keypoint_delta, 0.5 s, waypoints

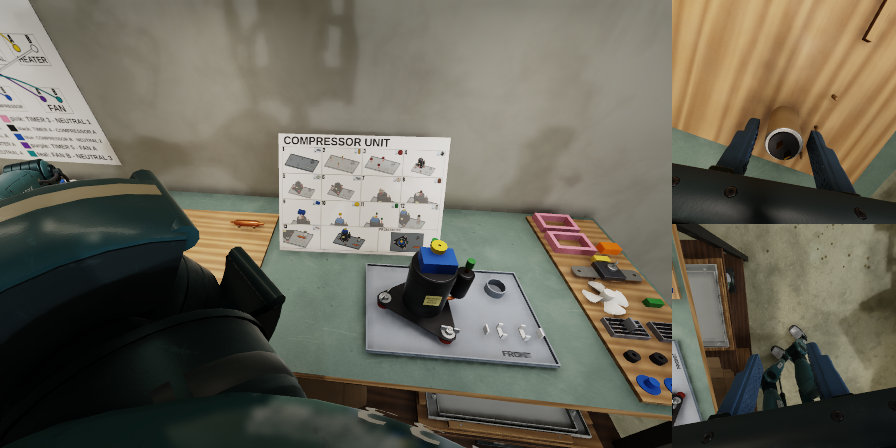R 470 276 -105, -1 100 -1, 12 -1 -99, 48. L -582 495 463, 0 100 0, 10 0 -100, 52. Base. Head 48 41. Camera 554, 0 66 75, 100 0 0

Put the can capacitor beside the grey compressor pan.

L500500500495499551505499448 B500500500
